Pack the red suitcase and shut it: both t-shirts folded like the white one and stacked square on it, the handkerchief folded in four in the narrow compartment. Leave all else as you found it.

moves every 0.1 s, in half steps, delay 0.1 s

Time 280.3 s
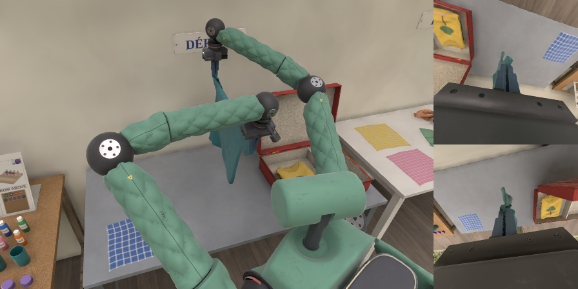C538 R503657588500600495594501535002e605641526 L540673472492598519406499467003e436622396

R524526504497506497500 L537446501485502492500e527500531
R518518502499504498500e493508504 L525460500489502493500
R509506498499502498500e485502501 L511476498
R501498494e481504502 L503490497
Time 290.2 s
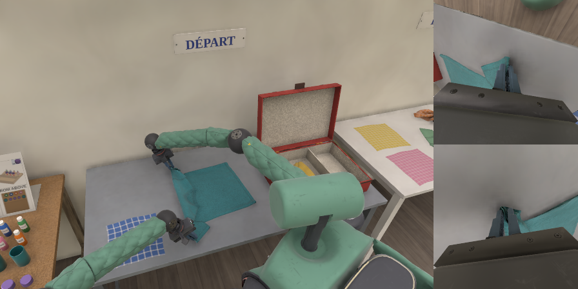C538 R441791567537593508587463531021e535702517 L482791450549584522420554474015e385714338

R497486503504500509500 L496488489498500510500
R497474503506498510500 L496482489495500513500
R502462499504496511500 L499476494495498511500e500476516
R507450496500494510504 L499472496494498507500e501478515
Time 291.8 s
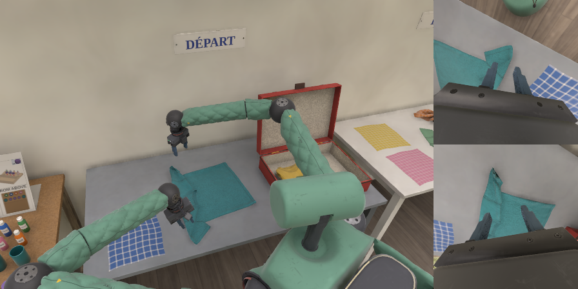C538 R460747552504599510561490579064e581671533 L475762448528596509417529451035e386690343

R547472460493464504500 L488460507492486506500e506470518
R546480462495464505504 L488460507492486506500e506468516
R546492464495466505500 L488462507492486506500
R547496466496466507504 L487460509492486506500
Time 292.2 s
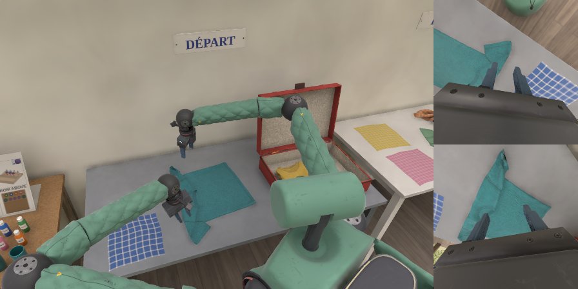C538 R469743544499600506538495592073e595669536 L472753450523597506422522442035e387682345

R547496466496464507500 L487462511490486506500
R547498466497464505504e546516507 L489462512492486506500
R549500467497464505500e546514505 L487464511492486506500
R549500467498466508504 L485464513492486506500
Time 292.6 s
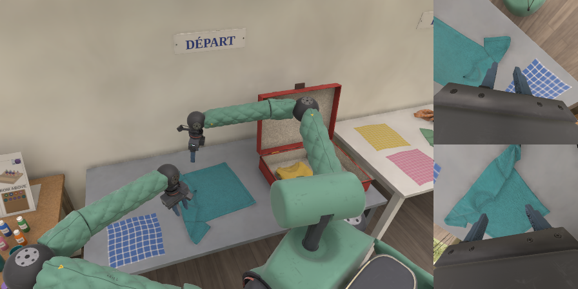C538 R479743537493600503512498599081e608672537 L469746453518598502428515432035e389676347

R549500468498466508500 L485466513492486506500
R549502468496464507503 L484468515492486506500
R549504468496464507500 L484470515493486504500
R548506470499466506500 L484472515493486504500e510480525
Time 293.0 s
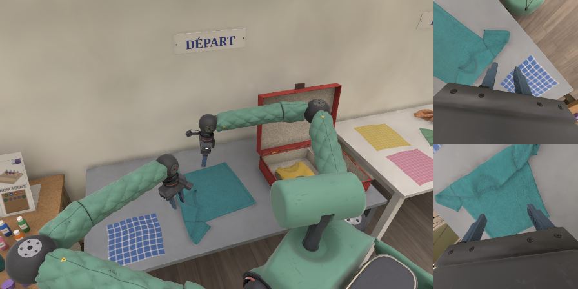C538 R490744530486599498486500599088e621675538 L465739456514599498435507425035e391671351

R539504474499472506500 L487476511493488504500
R527502480499480504500 L490482508495492505500
R515500489 L495492503
R503498495500498500503
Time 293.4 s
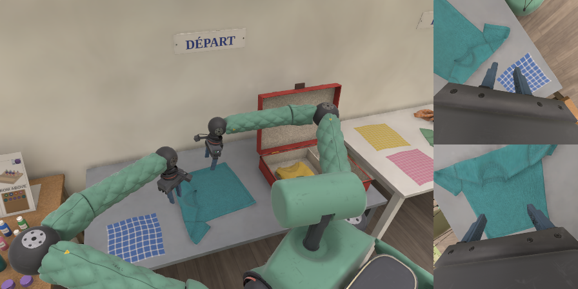C538 R497745526483598495468499595088e632679537 L463735459511599494441502419035e392666354

hold
L499498496
hold
hold
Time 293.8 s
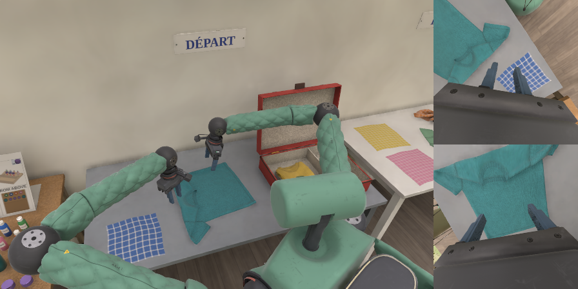C538 R497745526483598495468500595091e632679537 L463735459511599494441502420035e392666354

hold
hold
L497498495
R497498497
hold
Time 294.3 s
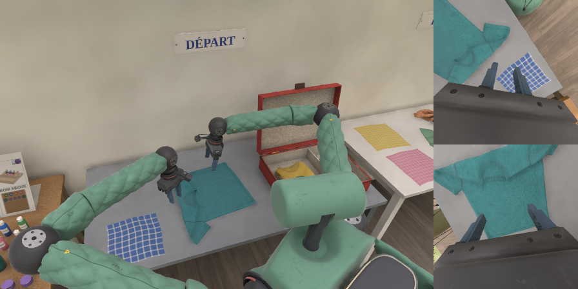C538 R497745526483598495468500595091e632679537 L463735459511599494441502420035e392666354

R499496496
R501496496 L501496496
R501500496 L499496496500498500500
R502516492501498496500 L496496493500492500500
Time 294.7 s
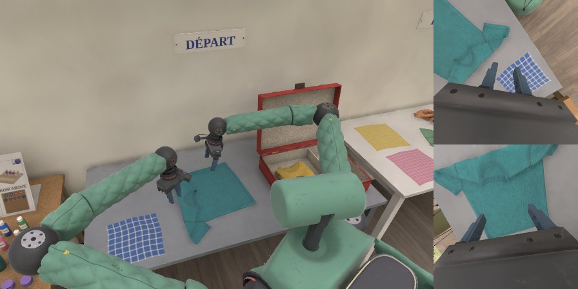C538 R497745526483598495468500595091e632679537 L463735459511599494441502419035e392666354

R501538488501496494504e470508505 L490494489501486502500
R498564483502494490500e455516508 L483490486501478504500
R495582478505492487507e446522510 L479488483501472504500
R493592480505492487500e438528510 L478488482501470504500
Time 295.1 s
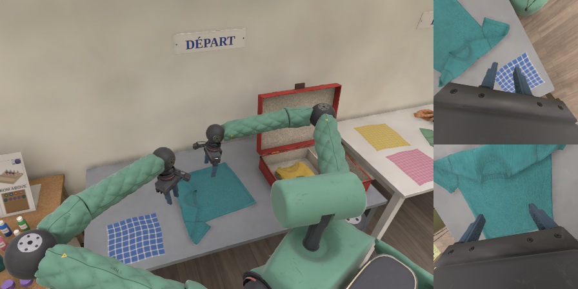C538 R497756524489599496465500594098e628680538 L460734457509599496452501412035e392665351

R490592481505492487500 L478486482499468504500
R490592483505494489500 L479486485499468504500
R487592485504496491500 L479486483501468504500e500490482
R480588487503498495500 L478488482501470506500
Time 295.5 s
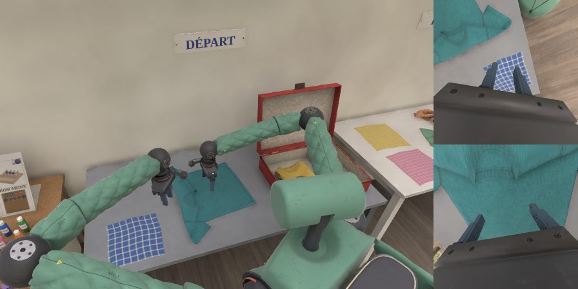C538 R495777520499600499460501592098e617686540 L455732454507600498473500404035e392663345

R473582485502498499503e436542503 L478486482501470506500
R467560482e440530500 L479488483501468504500
R461532482 L478486482501468504500e502494484
R460510480 L478488480499470504500
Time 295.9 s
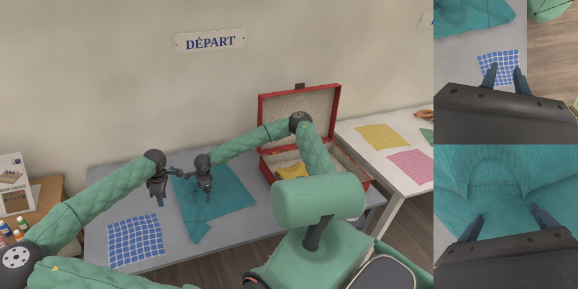C538 R487793517500600500459500591101e604693540 L449730450503600500499500400035e392660337

R456498477500500500500 L479484483501470504500
R456498479 L485492486499474504500
R454496479 L488492491499482504500
R456496479500500502497 L495494497500492502500
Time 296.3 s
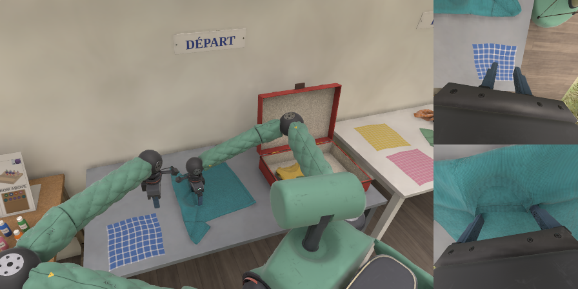C538 R479793513501600500459500591101e596694540 L446728447501600500517500401035e392658334

R456496477 L500496498
R456494477500500500500
R456494479
R454494477
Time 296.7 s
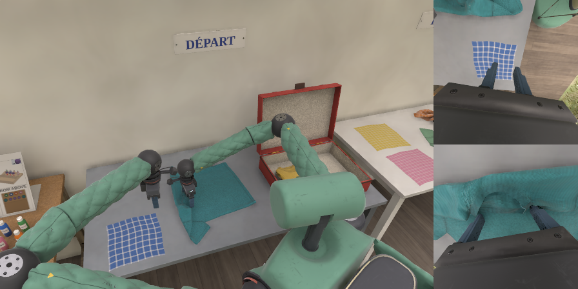C538 R469793509501600500459501591098e586695538 L445727447500600500519500402035e392658333

R456494479
R456494479500500502503
R456494479
R458496480e441506482
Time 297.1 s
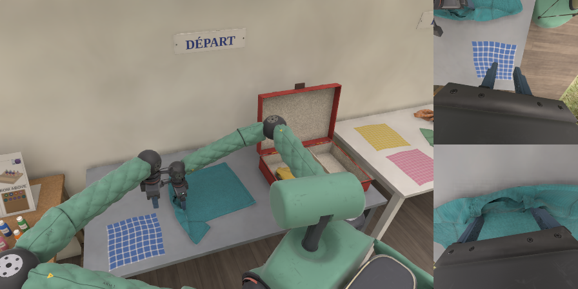C538 R457792504500600499459501591101e573696535 L445727447500600500519500402035e392658333

R456496479502500500497e443506482 Le500502510
R456496479e443512480
R456496477
R458498478
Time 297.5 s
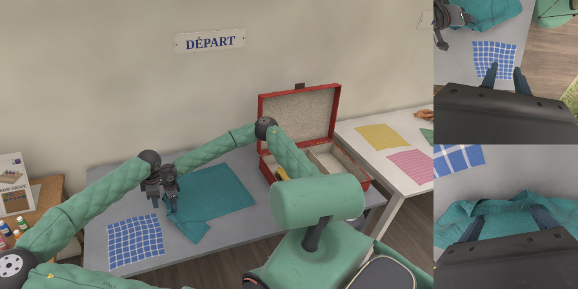C538 R448792500500600500459500591098e565695532 L445728447500600500519500402035e392658333

R457492482
R458492480
R461488480
R478474489500500500497
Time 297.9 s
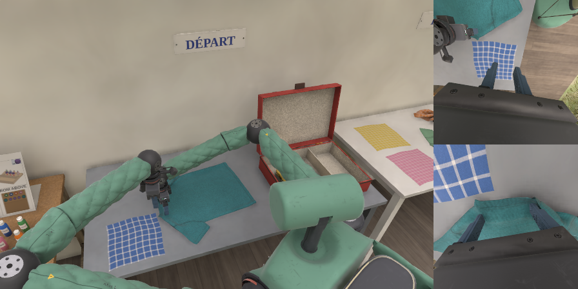C538 R439792496500600500459500591098e556697529 L445727447500600500519500402035e393658333

R498456501
R512432511500500502488
R519416515500502502481
R524410518e525462508
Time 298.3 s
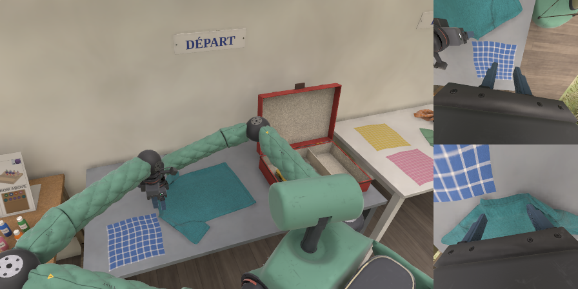C538 R438781496500600500460500591077e555693528 L445727447500600500519500402035e393658333

R530412522498504501490e529460509
R537418525498504501500e536466511
R542422529500504502491
R548424530500504502500
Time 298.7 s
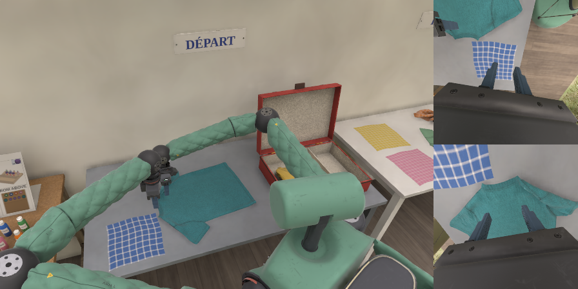C538 R445761502498600499462500593057e567681532 L445728447501600500519500402035e392658333

R554428531498504501491
R558432534499504504500
R560438535500504502491
R563440536500504502500
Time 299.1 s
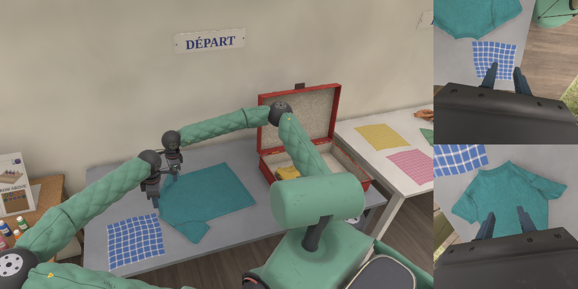C538 R455749508496600499465500594040e579676534 L445727447500600500519500402035e392657333

R565446536498504501496
R554460531e546494507
R541470524500502500500e532492504
R522484509
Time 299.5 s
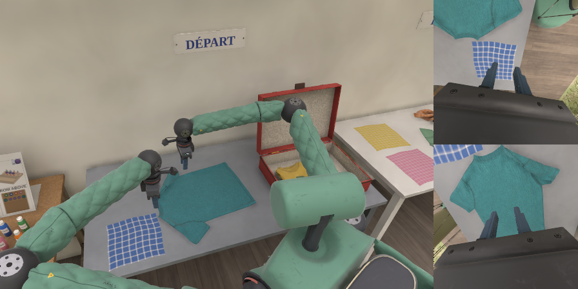C538 R468738516495600498467500594035e596672536 L445727447500600500519500402035e392657333

hold
hold
hold
hold
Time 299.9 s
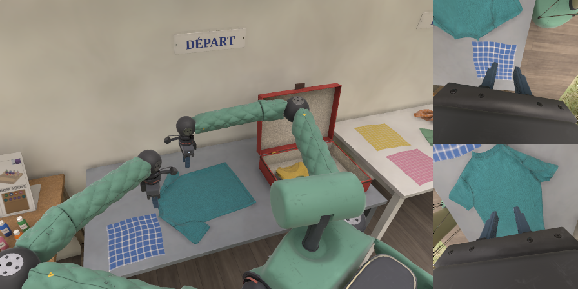C538 R469738516495600498467500595035e597671536 L445727447501600500519500402035e392657333

hold
R504498501 L504496499
R506498501 L506496501
hold
hold
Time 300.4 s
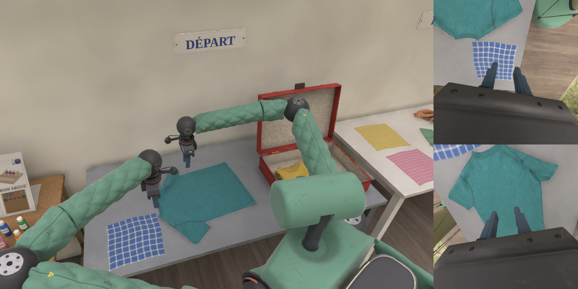C538 R470738517495600498467500595035e597671536 L446727447500600500519500402035e392657333

hold
R497508514500506500503
R491522531500514500510
R484540548500520498500
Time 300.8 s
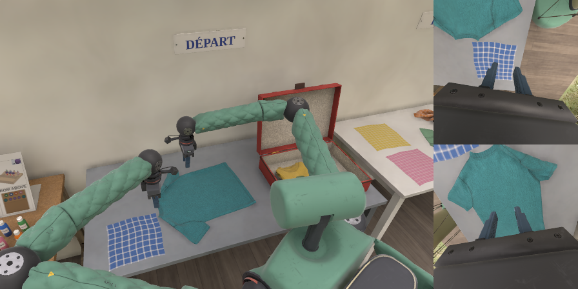C538 R469739519495600498470500596045e597672537 L446727447500600500519500402035e392657334

R480552557500526498507
R479560563500530498500
R480564559500532498508 L502496499
R480568549500532498500e457532498
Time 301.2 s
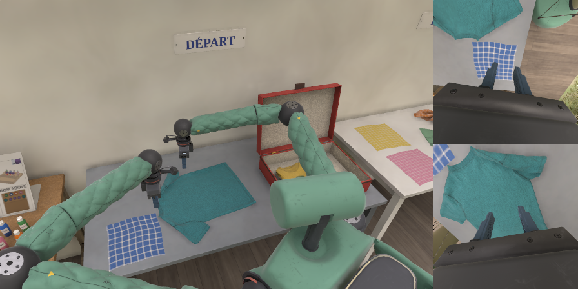C538 R464751531497600499490501599059e592678537 L445727448500600500519500402035e392657334

R481574545500532498507e453536497
R484576539503532497500
R484580531503532497505
R488582524500530498500
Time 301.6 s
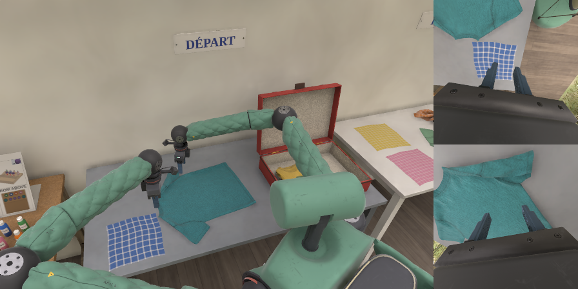C538 R460768541499600500514501599072e586684537 L445727447500600500519500402035e392657333

R488582516500524500500
R487584509
R485582505502504500500
R476560505
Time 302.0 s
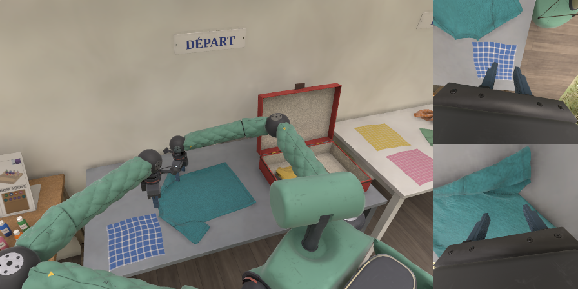C538 R456789544500600499528500596072e578696536 L445727447500600500519500402035e392657333

R468532507
R461512509
R456502510
R456496512e435518478
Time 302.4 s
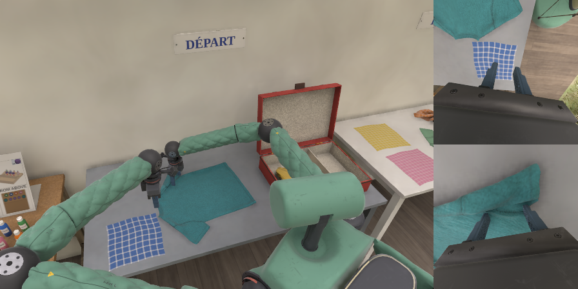C538 R449794546500600500528500596072e571700535 L445727447500600500519500402035e392657333

R456496512e438516477
R456494512
R458496513
R458496513
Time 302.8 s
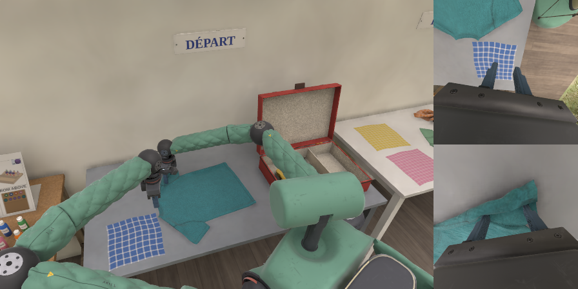C538 R439793549500600500528500596072e561701531 L445727447500600500519500402035e392657333

R458494513
R456492512
R456492512
R458492513
